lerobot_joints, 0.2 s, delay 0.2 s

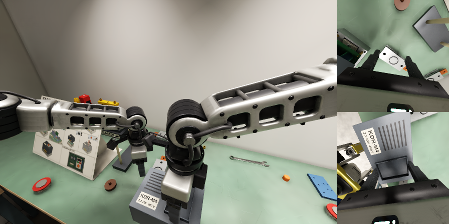R joints 113 10 -104 114 -72 72 19, 299 21 200, -1 0 -100, 99 -17 0, 79. L joints 93 43 -107 102 -91 74 -10, 440 180 101, 0 -1 -100, 94 35 0, 71. Torso joints 427. Base. Camera 129 17 525, 85 17 -50, 19 -98 0
{"right_j1.pos": 113.0, "right_j2.pos": 9.7, "right_j3.pos": -104.2, "right_j4.pos": 114.5, "right_j5.pos": -72.3, "right_j6.pos": 72.3, "right_j7.pos": 18.6, "right_grip.pos": 72, "left_j1.pos": 92.7, "left_j2.pos": 42.7, "left_j3.pos": -107.1, "left_j4.pos": 102.3, "left_j5.pos": -91.1, "left_j6.pos": 74.5, "left_j7.pos": -9.9, "left_grip.pos": 64, "t1.pos": 426.8, "forward.pos": 0.0, "left.pos": 0.0, "turn_left.pos": 0.0}

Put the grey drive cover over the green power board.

{"right_j1.pos": 109.6, "right_j2.pos": 8.4, "right_j3.pos": -108.0, "right_j4.pos": 114.9, "right_j5.pos": -77.4, "right_j6.pos": 69.0, "right_j7.pos": 20.4, "right_grip.pos": 64, "left_j1.pos": 92.7, "left_j2.pos": 42.7, "left_j3.pos": -107.1, "left_j4.pos": 102.3, "left_j5.pos": -91.1, "left_j6.pos": 74.5, "left_j7.pos": -9.9, "left_grip.pos": 64, "t1.pos": 426.8, "forward.pos": -0.1, "left.pos": 0.0, "turn_left.pos": 0.0}
